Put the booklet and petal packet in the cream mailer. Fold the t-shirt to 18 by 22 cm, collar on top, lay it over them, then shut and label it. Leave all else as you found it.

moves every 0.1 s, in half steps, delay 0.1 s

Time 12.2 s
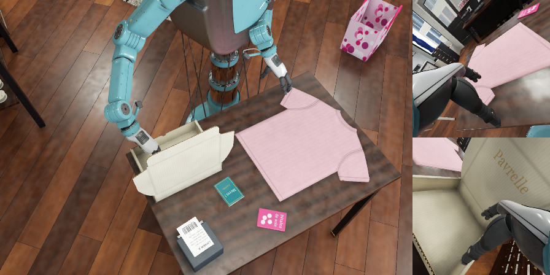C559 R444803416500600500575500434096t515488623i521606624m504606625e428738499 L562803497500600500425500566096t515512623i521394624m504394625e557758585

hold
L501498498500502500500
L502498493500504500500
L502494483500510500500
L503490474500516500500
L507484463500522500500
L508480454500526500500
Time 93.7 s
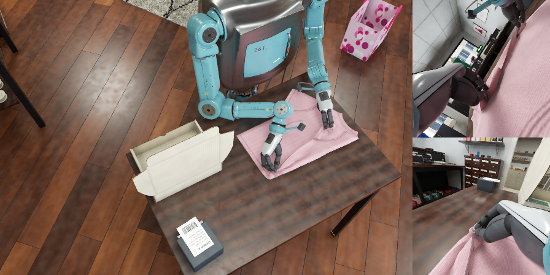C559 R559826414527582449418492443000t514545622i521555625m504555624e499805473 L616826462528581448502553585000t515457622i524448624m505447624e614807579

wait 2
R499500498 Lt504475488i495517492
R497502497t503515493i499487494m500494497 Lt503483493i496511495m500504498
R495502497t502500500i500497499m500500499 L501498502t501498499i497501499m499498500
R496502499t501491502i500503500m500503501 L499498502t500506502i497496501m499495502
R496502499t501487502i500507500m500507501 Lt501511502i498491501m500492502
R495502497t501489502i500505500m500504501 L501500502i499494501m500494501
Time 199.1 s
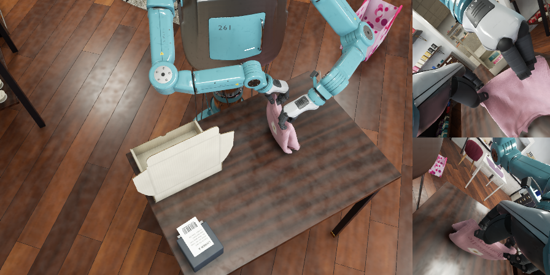C559 R556783461500600500598500521001t515541623i516558625m504557625e462736450 L564783436486599493590516540003t516459622i519441625m504442625e631752507

R448474508501510502500 L441472506499508504500
R446476508501510502500 L438474507499508504500
R447480510500510500500 L438480507499508502500
R447486510500510500500 L438484509499508502500
R447490510500510500500 L438488509499508502500
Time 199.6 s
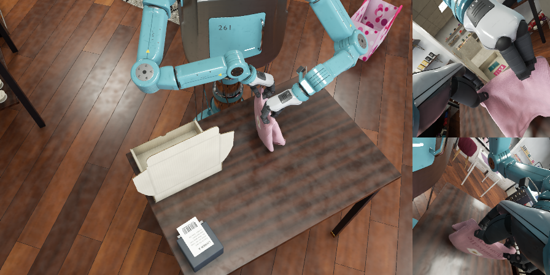C559 R542776464500600500599500512001t514541623i516558625m504557625e448733449 L548776438482598494592519533003t516459622i519441625m504442625e625754499

R449490512501510502500 L441490510499510502500
R455492510501510502500 L447492510499508502500
R463496510502508499500 L455496508499506502500
R471498508502506499500 L462498506501506502500
R477498506501506502500 L472498503501506502500
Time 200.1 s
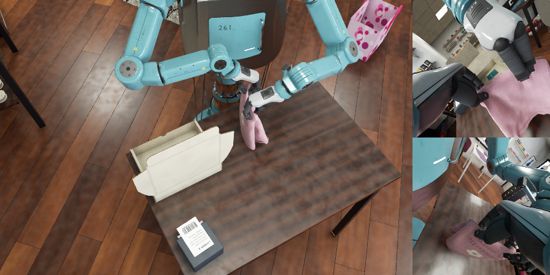C559 R530774466501600500600499504001t514541623i516558625m504557625e436733452 L534774440480598494594521527002t516459622i519441625m504442625e617756493

R483500505 L482498503
R490500503500502500500 L488500503
hold
L498500501
R500500500
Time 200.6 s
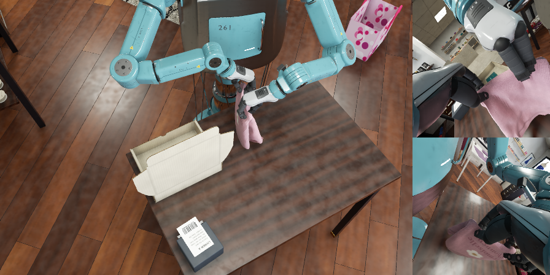C559 R527774467500600500600500501001t514541623i516558625m504557625e432733454 L530774441479598495595521525002t516459622i519441625m504442625e614756491

hold
hold
L500498500
R500490500e501496504 L500490500e501488498
R500474500e501490510 L500474500e504468499
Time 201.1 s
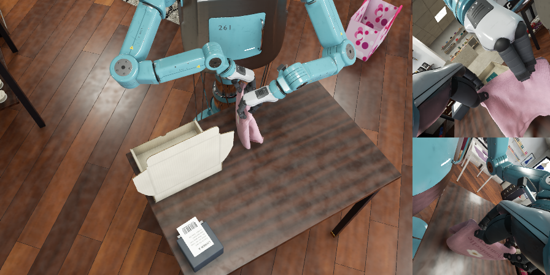C559 R527774467500600500600500501001t514541623i516558625m504557625e432732454 L530774441479598495594522525002t516459622i519441625m504442625e614756491

R501460502e502480514 L500458500e504452499
R501450502e501472512 L501448502e501446498
R500448500e503468510 L500448500e501448498
R500454500e503468510 L500454500e502450499
R500460500e501470510 L500460500e501454502
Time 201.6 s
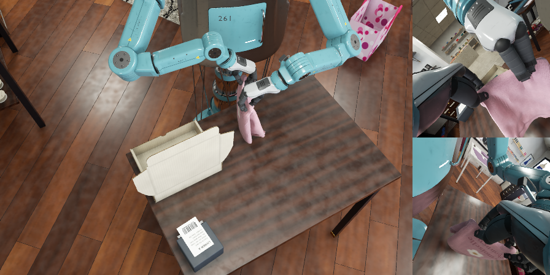C559 R527762467500600500600500501001t514541623i516558625m504557625e432727457 L530762441479598495594522525002t516459622i519441625m504442625e614745491

R500460500e501470510 L500462500e499456502
R500462500e501472512 L500462500e499456502
R500470500e500476515 L500470500e500458506
Re501490512 Le501474504
hold
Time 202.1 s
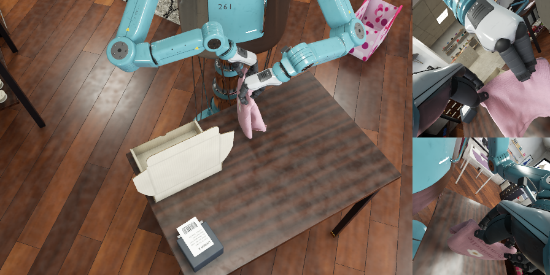C559 R527753467500600500600500501001t514541623i516558625m504557625e432719460 L530753441479598495594522525002t516459622i519441625m504442625e615733491

hold
hold
R500498500
L500498500
hold
hold
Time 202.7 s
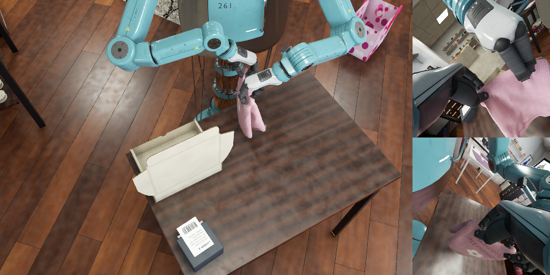C559 R527753467500600500600500501001t514541623i516558625m504557625e432719460 L530753441479598495594522525002t516459622i519441625m504442625e615732492

hold
hold
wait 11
B500496502
B500488506
B500477511
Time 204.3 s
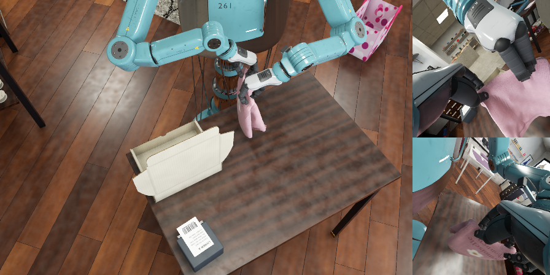C559 R527753467500600500600500501001t514541623i516558625m504557625e432719460 L530753441479598495594522525002t516459622i519441625m504442625e614732492

B501468516
L494500500499500498500 B501459520
L498500499 B501452524
B502446528
B502440530
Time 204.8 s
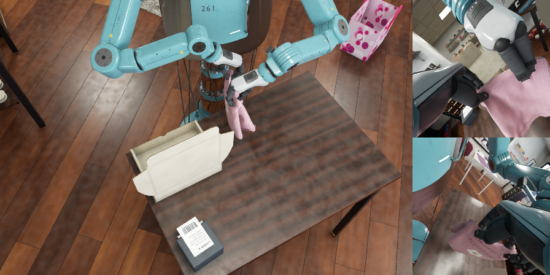C559 R513753465500600500600500508001t514541623i516558625m504557625e419719452 L518753439480598493593521531002t516459622i519441625m504442625e599732495

Lt503475488 B502436532
B503433534
B503432535
B503432534
B502433533
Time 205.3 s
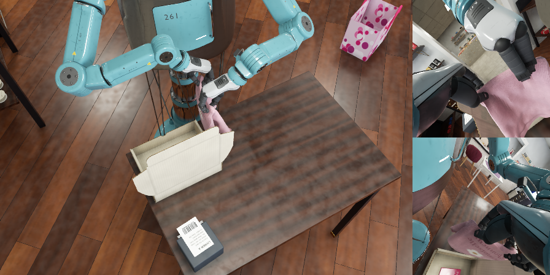C559 R487753458500600500598500520001t514541623i516558625m504557625e396719433 L495753433481598491588521542002t516459622i519441625m504442625e569732498

B502436532
B502440531
B502445528
B502451525
B501459521
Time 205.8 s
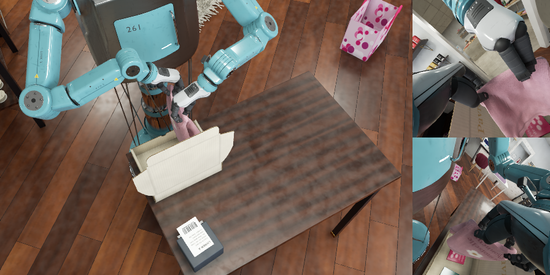C559 R463753448500600500595500532001t515541623i516558625m504557625e375719413 L474753424482598489583521552003t515459622i519441625m504442625e539732498

B501467517
B500476512
B500486507
hold
hold
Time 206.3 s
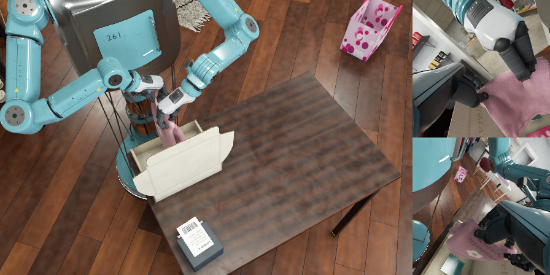C559 R452753442500600500593500537001t515541623i516558625m504557625e366719402 L464753419483598488579521557003t515459622i519442625m504442625e525732497

hold
hold
hold
hold
hold
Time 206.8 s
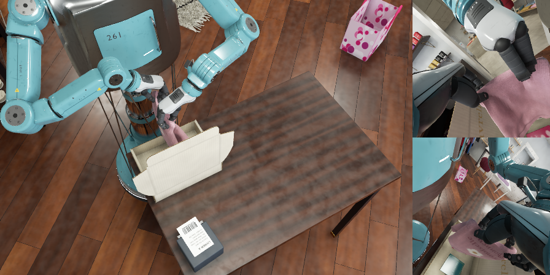C559 R452753442500600500593500537001t515541623i516558625m504557625e367719402 L464753419483598488579521557003t515459622i519442625m504442625e525732497

hold
hold
hold
hold
hold
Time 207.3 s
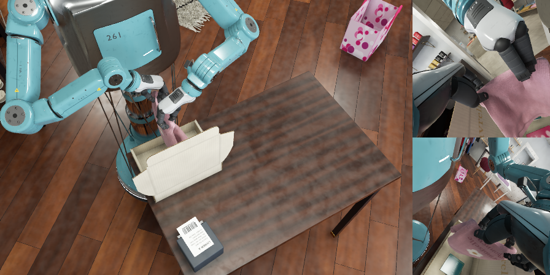C559 R452753442500600500593500537001t515541623i516558625m504557625e366719402 L464753419483598488579521557003t515459622i519442625m504442625e525732497

hold
hold
hold
hold
hold
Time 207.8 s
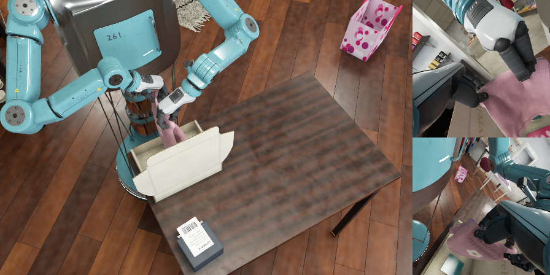C559 R452753442500600500593500537001t515541623i516558625m504557625e366719402 L464753419483598488579521557003t515459622i519442625m504442625e525732497

hold
hold
R497500497 L497500497
R492500492499500502500 L492500494499500502500
R483500484499500504500 L484500486495500505500
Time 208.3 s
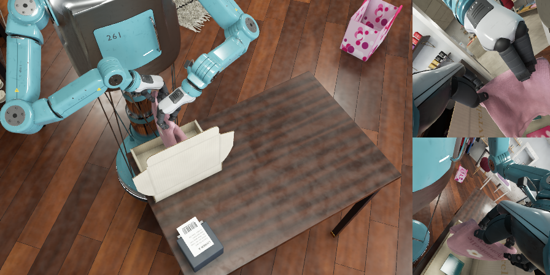C559 R452753442500600500593500537001t515541623i516558625m504557625e366719402 L464753419483598488579521557003t515459622i519442625m504442625e525732496

R475500478499500504500 L475500478492500510500
R467500470498500507500 L465500470491498513500
R459500463496498509500 L459502465489498513500
R454500461496498509500 L457502462488498516500
R454500459494500510500 L454502461488498516500
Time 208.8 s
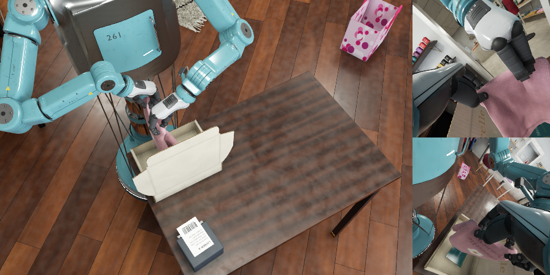C559 R444753435495600498593506537001t515541623i516558625m504556625e359715401 L457753412474595481577532556002t515459622i519441625m504442625e520735493

R452502459495500512500 L452502461488498516500
R452502459495498512500 L452504461488500516500
R452502459497498511500 L452504461488500516500
R449502458495498512500 L452504461488498516500
R446506455495498514500 L450506460486496518500
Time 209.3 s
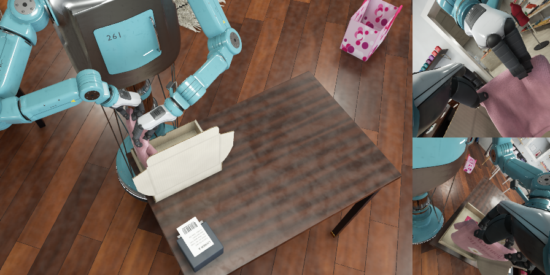C559 R431753424486599494591516538001t515541623i516558625m504556624e348710401 L444753401461588472571548552002t515459622i519441625m504442625e510739489

R444508455495496514500 L447508458484498519500
R445510457495496514500 L448512460486498518500
R448514460493498512500 L453514463488498516500
R459520470494498510500 L461520471491498511500
R468526480496498509500 L468524480
